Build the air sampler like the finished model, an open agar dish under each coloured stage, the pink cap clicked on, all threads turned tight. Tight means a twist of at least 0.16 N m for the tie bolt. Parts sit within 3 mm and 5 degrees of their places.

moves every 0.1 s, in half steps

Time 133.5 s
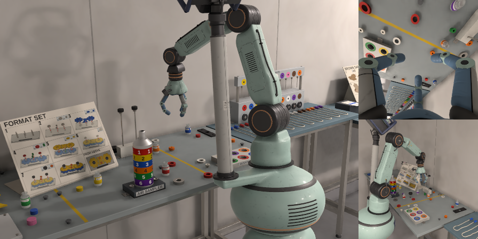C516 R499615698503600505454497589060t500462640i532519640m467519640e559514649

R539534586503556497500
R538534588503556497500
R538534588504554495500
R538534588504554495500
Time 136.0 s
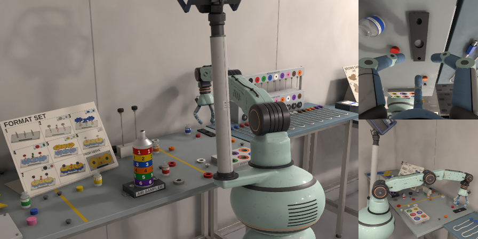C516 R538650783511598481599489501060t500462640i532519640m467519640e555584712

R499516502
R501536503
R502552501501498498500
R502558501
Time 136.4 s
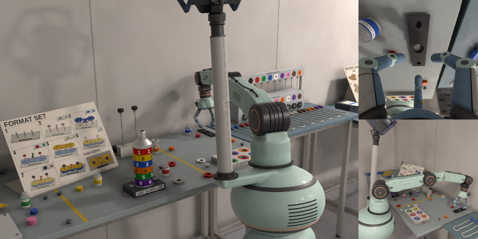C516 R538657783511598481599489502060t500462640i532519640m467519640e555586712

R500550500
R502536501t500502498i498499497m502499497
R500520500t500503498i498499499m502498499
R500512500t500504498i496498499m504497499
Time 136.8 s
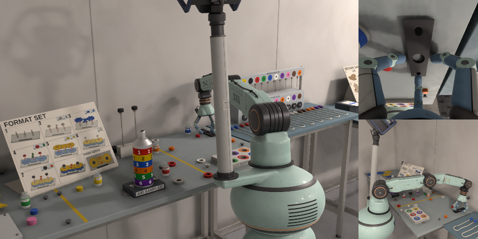C516 R538665783511598482599489502056t500464638i531518638m469518638e555590712

R503512499t500504499i497498500m504498500
R503512499i497498500
R502512496m502499499
R502512496i499499500
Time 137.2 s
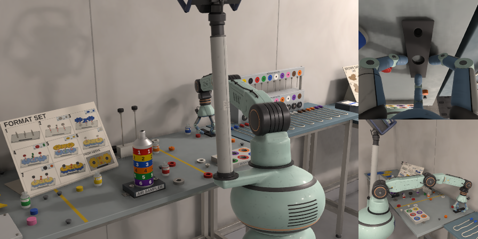C516 R538666783511598483599489502048t500468636i527516637m472516638e555589712

Rt500500499i499499500m501499499
Rt500501499i499499499m501499498
hold
Rt500502499i500499499m502499498
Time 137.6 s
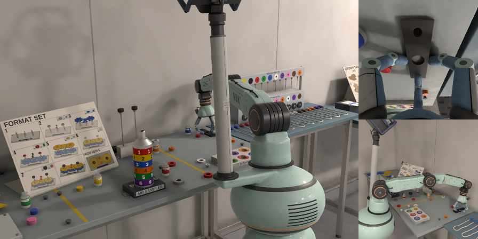C516 R538666783511598482599489502046t500468635i526516635m473515636e555589712

hold
Rt500501499i499499499
Rt500505498i497497497m503498497
hold
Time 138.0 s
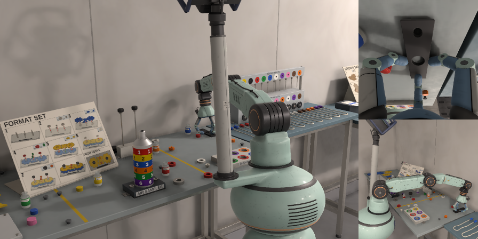C516 R538667783512598482599489502044t500469633i525516633m475514634e555589712

hold
hold
R500480500
R501454498500498500500
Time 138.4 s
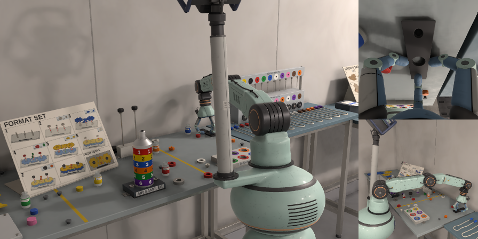C516 R538665783511598482599489502042t500470633i525516633m477513632e555589712

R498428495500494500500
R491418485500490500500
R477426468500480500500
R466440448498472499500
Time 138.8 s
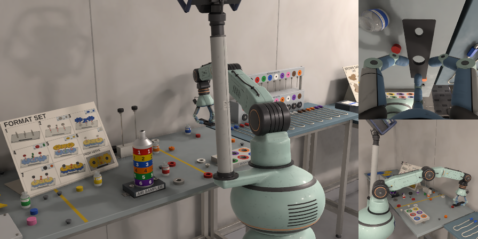C516 R536650780513598483599489511042t500471633i525517633m477513632e554574708

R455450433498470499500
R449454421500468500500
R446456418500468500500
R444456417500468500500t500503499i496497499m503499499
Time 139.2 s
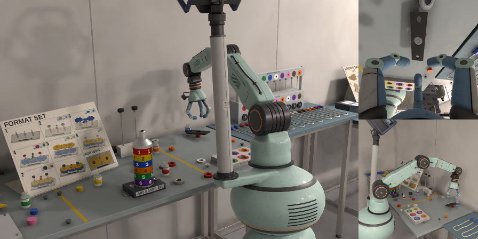C516 R525639763517598487593489535037t500473632i523513631m477513632e549552696

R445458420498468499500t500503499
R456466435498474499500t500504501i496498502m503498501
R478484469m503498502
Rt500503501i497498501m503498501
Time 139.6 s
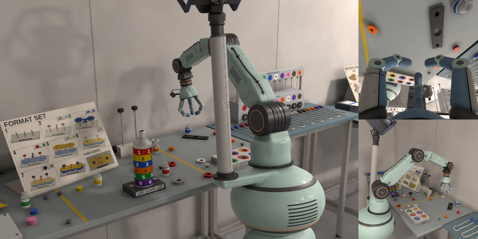C516 R516632750519598490585488551030t500477633i520511633m480511632e546542687

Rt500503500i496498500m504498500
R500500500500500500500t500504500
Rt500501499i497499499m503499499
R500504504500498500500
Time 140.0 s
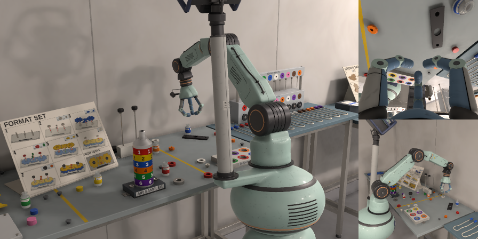C516 R516632750519598490585488551022t500481633i516509633m484509632e546542687

R504518517500492500500t500494501i505502502m495503502
R506532531500488500500t500487505i513507506m487507506
R508546547500486500500t500484507i517509507m483509507
R510558557500484500500t500488505
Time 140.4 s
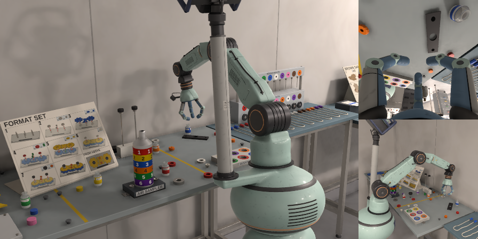C516 R517639757520598491581488557045t500469637i526515637m474515637e545548691

R510558557499484502500i507504502
R508548547499486502500
R506532531502488501500
R503520519502488501500
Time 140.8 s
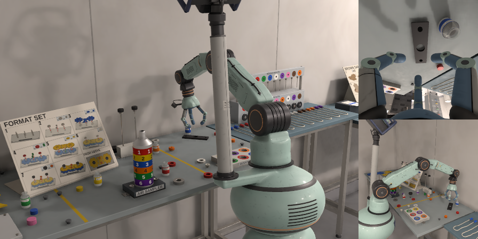C516 R519649767520598492575489566059t500463639i533519639m467519639e544560699

R501510509
R500504504t500499500
R501500503500498500500
hold
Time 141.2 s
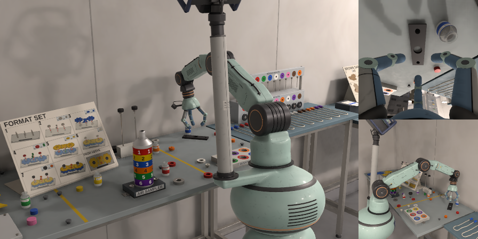C516 R519650769520598493572490568060t500462639i533519639m467519639e544562699

R500500500
hold
hold
R511516496
R521534492
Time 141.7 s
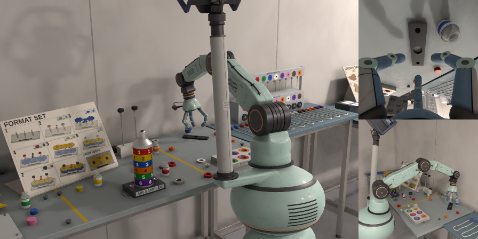C516 R521653768521598493572490569060t500462639i533519639m467519639e544561699

R523550492501500498500
R518556494
R511550496
R503538497t500502498i498499497m502499497
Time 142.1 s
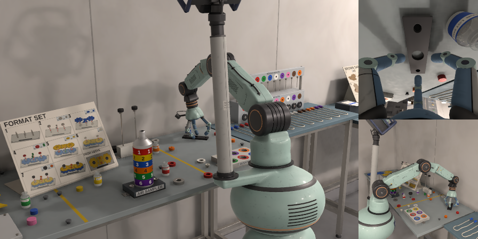C516 R524664767521597494572489569060t500462639i533519639m467519639e545563701

R500522500t500503499i497499499m503499499
R500512500t500504499i496498499m505498499
R502512501i496498499m504498499
R502514501t500502500
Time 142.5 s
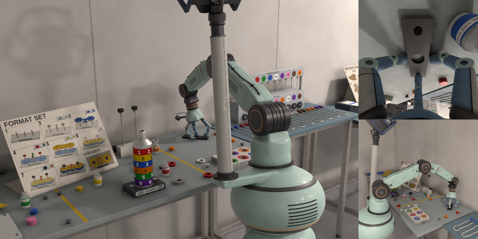C516 R524665767521598494572489569049t500467636i528517637m472516637e545565701

Rt500501500m502499499
R503512499t500501500i499499500m502499499
Ri499498499m502499498
Rt500501499
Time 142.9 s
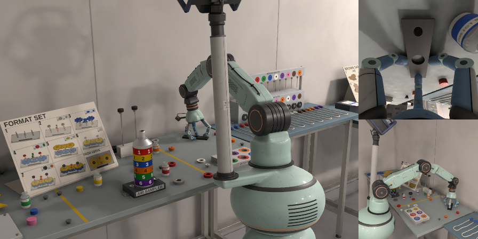C516 R524666767521598494572489569046t500468635i526516635m474515635e545565701

Ri499499499m501499498
hold
Rt500505497i496497497m504498496
hold
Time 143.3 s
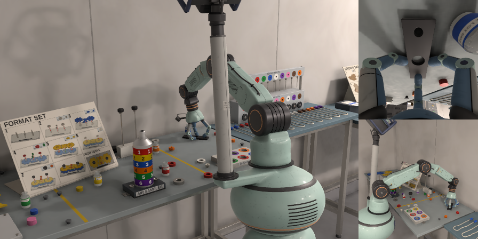C516 R524667767521598494572489569042t500469633i525516633m477514632e545565701

hold
R500504500500500500500
hold
hold
R502498501
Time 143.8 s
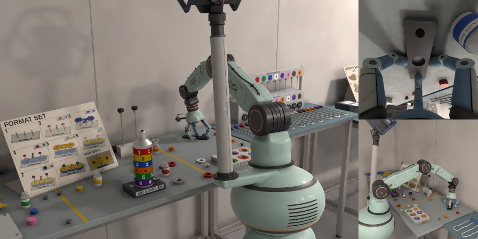C516 R524667767520598494572489569041t500470632i524516632m479513631e545565701

R502492501
R500486500
R498480499
R498474499
